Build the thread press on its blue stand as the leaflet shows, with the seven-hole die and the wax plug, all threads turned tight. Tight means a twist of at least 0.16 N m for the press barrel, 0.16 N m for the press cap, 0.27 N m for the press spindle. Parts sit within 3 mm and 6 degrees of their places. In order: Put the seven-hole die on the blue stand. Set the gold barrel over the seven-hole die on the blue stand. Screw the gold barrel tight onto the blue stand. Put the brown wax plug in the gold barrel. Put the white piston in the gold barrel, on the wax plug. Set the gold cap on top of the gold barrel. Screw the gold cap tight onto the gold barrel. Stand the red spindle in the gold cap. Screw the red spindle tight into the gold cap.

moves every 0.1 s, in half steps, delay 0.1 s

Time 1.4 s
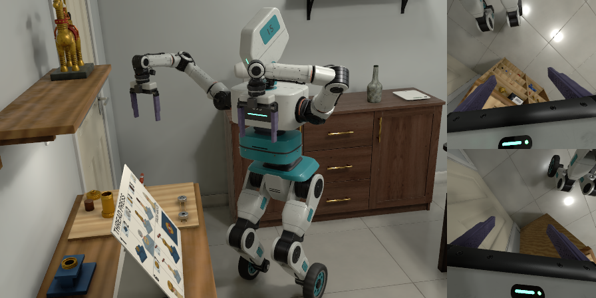C521 R399659783500600500583500444128e441604844 L523653673500600500583500444128e597599675

hold
R500496500 L500496500
R500486500e500486500 L500486500e500486500
R500472500e500472500 L500472500e500470500
R500462500e500460500 L500462500e500460500
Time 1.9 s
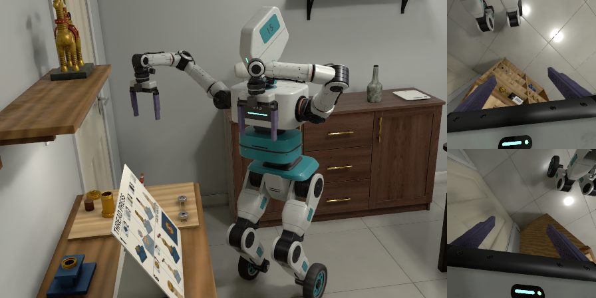C521 R399656783500600500583500444128e441603844 L523650673500600500583500444128e597598675

R500452500e501456499 L500452500e499458501
R500450500e501456499 L500448500e499458501
R500456500e500458500 L500456500e500458500
R500456500e500458500 L500458500e500458500
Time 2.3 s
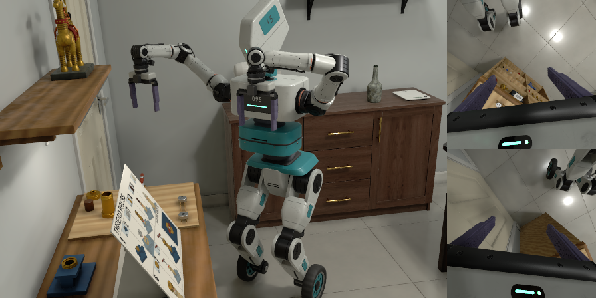C521 R399646783500600500583500444128e441593844 L523640673500600500583500444128e597589676

R500462500e500460500 L500462500e500460500
R500462500e500462500 L500462500e500462500
R500462500e500462500 L500462500e500462500
R500462500e500462500 L500462500e500462500
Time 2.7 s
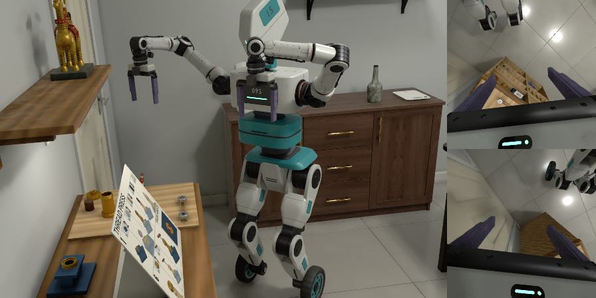C521 R399637783500600500583500444128e441584844 L523631673500600500583500444128e597580676

R500462500e500462500 L500462500e500462500
R500462500e500462500 L500464500e500462500
R500464500e499462501 L500464500e500462500
R500466500e499462501 L500466500e501462499
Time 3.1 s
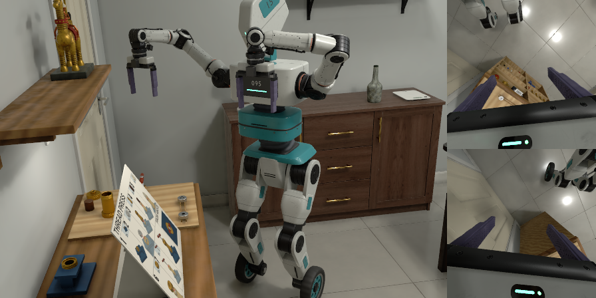C521 R399629783500600500583500444128e441576844 L523623673500600500583500444128e597571676

R500472500e499464504 L500472500e503464497
R500484500e499478504 L500484500e501476499
hold
hold
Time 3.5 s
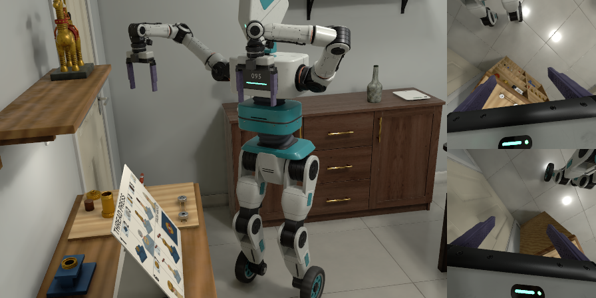C521 R399624783500600500583500444128e441569845 L523618673500600500583500444128e597564675

hold
L500498500
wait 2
R500500506500502500500
R501500513501506501500
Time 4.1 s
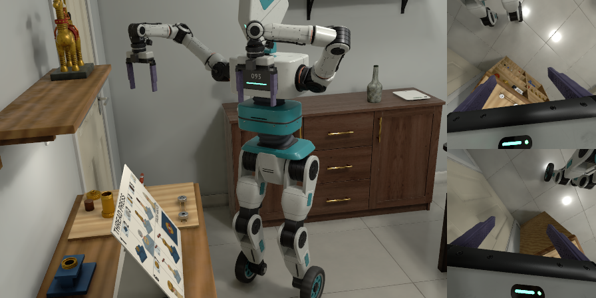C521 R399624784500600500583500444128e441569844 L523618673500600500583500444128e597564675

R500502520503508503500
R500502528504510504500
R502504537504516504500
R504506544504520504500
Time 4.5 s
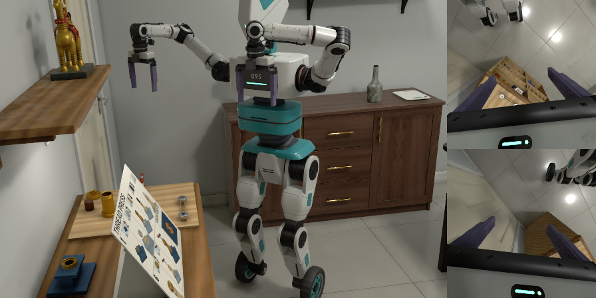C521 R399624789498600502578503438128e442570847 L523618673500600500583500444128e597564675

R504508550504520504500
R506512555504522504500e524514533
R509516558506526503500e525518537
R512520561506528503500e525522537
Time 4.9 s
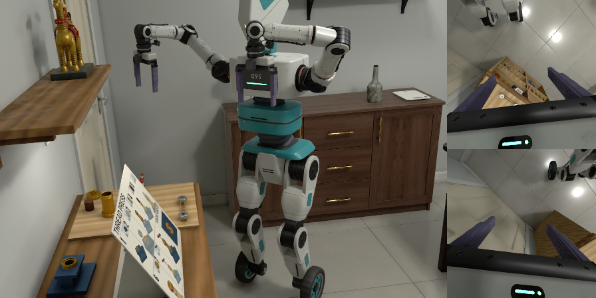C521 R400627800495600505566507426128e447572854 L523618673500600500583500444128e597564675

R516526560503528503500e528526540
R519532557503530503500e529532541
R522536554501530501500e526538538
R525540548500528500500e524546536
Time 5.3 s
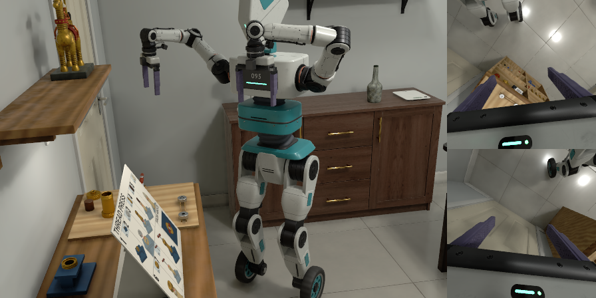C521 R404633813494599509548510413128e454578863 L523618673500600500583500444128e597564675

R526544541500526500500e525548534
R529546533500526500500e522550531
R529548524499524499500e520554528
R530550516497522497500e517552523
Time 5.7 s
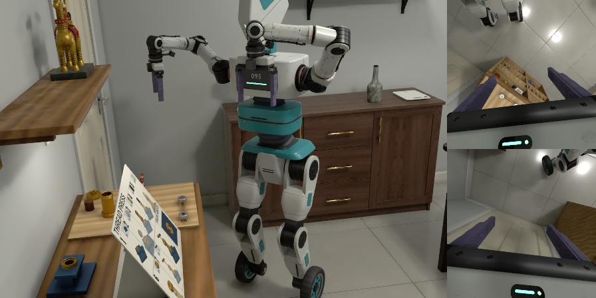C521 R410643821495600508529509405128e460589871 L523617673500600500583500444128e597564675

R531548509497520497500e513556519
R530546502496518499500e513556516
R526542495494514497500e508552511
R524538490494512497500e508546509
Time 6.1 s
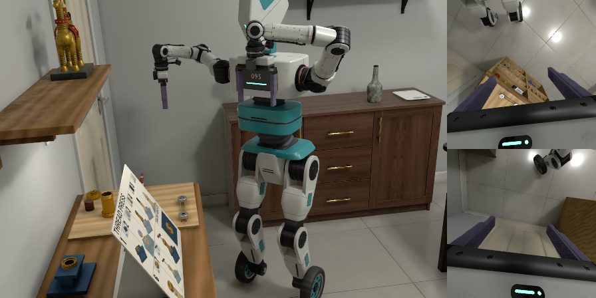C521 R416654823498600506515506401128e463601876 L523618673500600500583500444128e597564675

R521534487496510499500e507542507
R519528487496510499500e501544504
R516524487496508499500e501536499
R513520487496504499500e504524501
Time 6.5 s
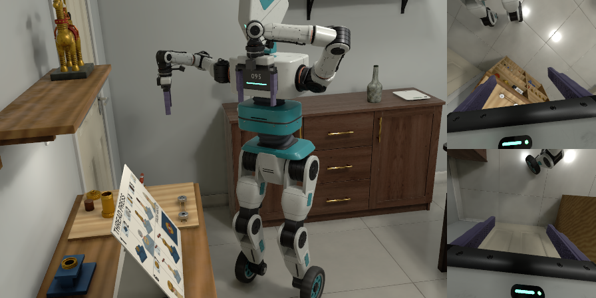C521 R421661820499600502507502400128e465611877 L523617673500600500583500444128e597564675

R510512490497502500500e501516499
R506506494499502499500e501512501
R503504497e497510500
Re497506500
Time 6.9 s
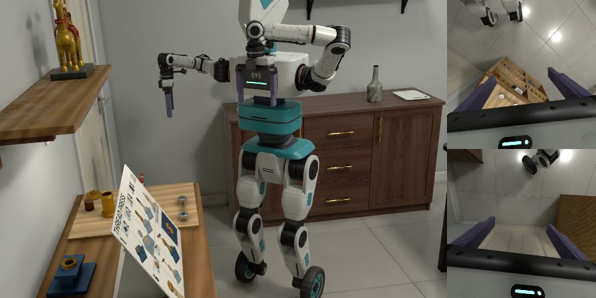C521 R423663818500600500505500400128e465615877 L523618673500600500583500444128e597563675

hold
hold
hold
B501500502
B502500507
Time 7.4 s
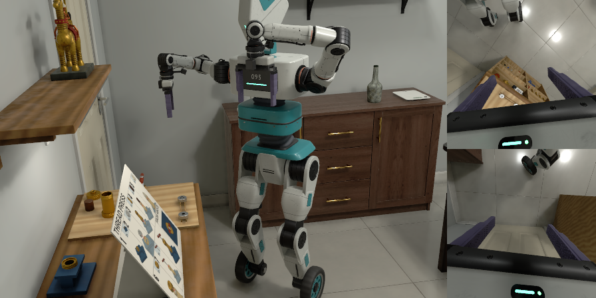C521 R423664818500600500505500400128e465616877 L523618673500600500583500444128e597564676

B504500514
B506500522
L501500499 B508500529
B510500536
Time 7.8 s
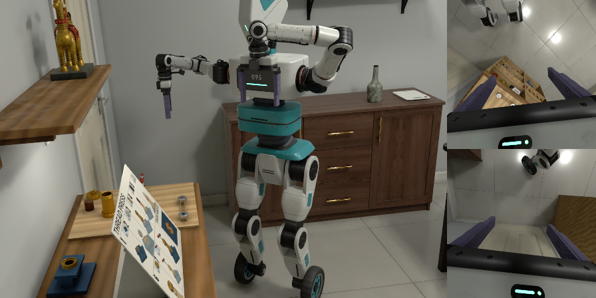C521 R420664812500600500509500400128e460616872 L527618671500600500585500447128e600564676

R500500497 B512501542
B514501548
B516501553
L502500499 B517501559
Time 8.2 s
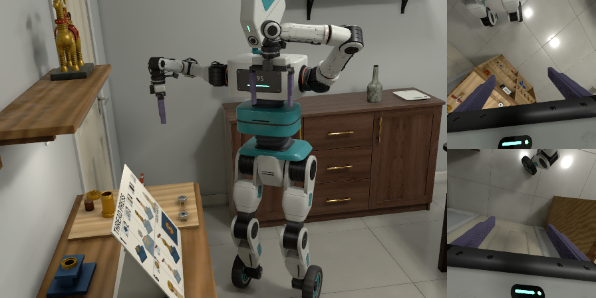C521 R415664790500600500522500402128e446616856 L538617665500600500591500458128e611564679

B518501564
B520501568
B521501572
R499500498 B522501575
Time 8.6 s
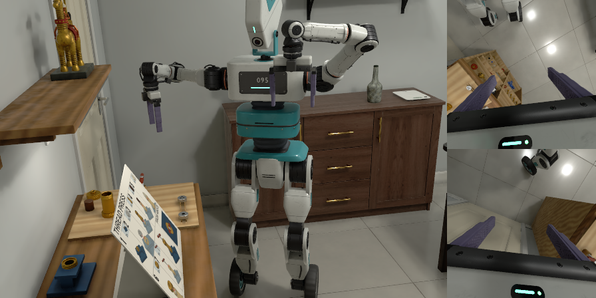C521 R412664757500600500540500408128e430616827 L557617658500600500597500477128e626565686

B522502578
B523502580
B523502582
B524502583
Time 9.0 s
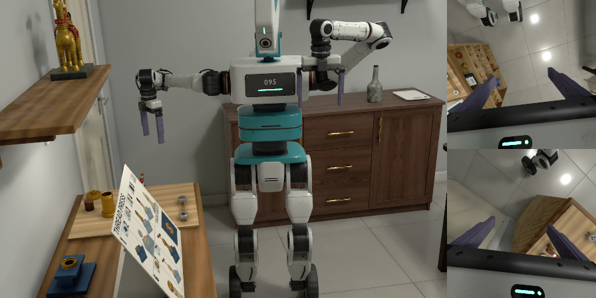C521 R416664717500600500561500420128e417616789 L582617655500600500600500500128e641565698

B524502583
B524502582
B523502581
B522501579
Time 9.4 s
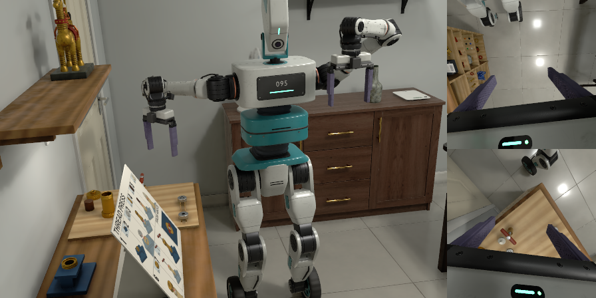C521 R432664676500600501579500438128e415616746 L608618658500600500597500526128e654565715

B522501577
B522501574
B521502571
B519502567
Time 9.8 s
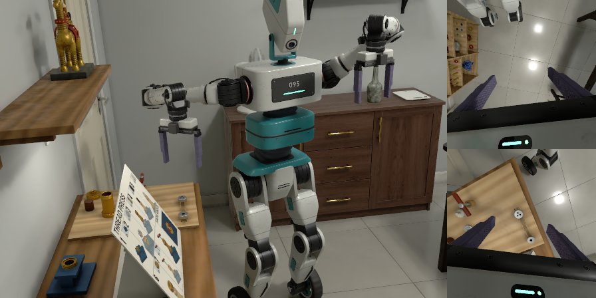C521 R456664642500600501591500459128e422616706 L630617666500600500588500548128e662565733

B517501562
B516500557
B515500552
B513501546
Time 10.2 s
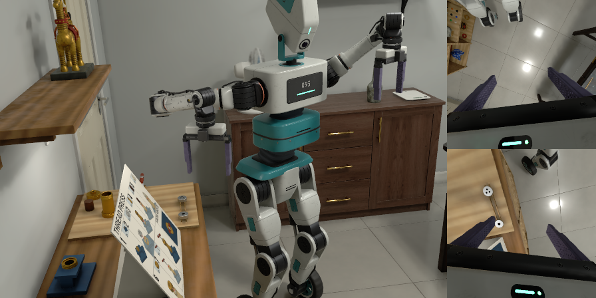C521 R480664620500600501597500477128e435616676 L647617678500600500577500564128e665565749

B511501539
R499498502 L499500502 B510500533
R497500500 B508500526
B506500519
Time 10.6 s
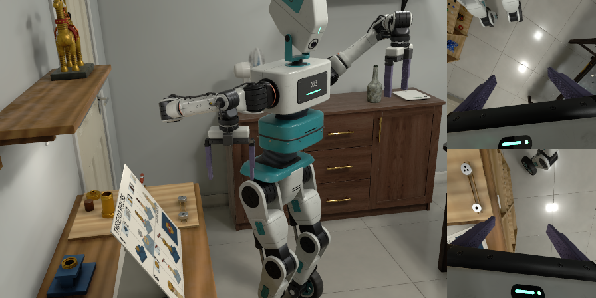C521 R498663609500600501599500490128e446616658 L657618687500600500568500573128e666565760

R499500502 L498500499 B503500512
hold
R497500500 B502500498
B506500492
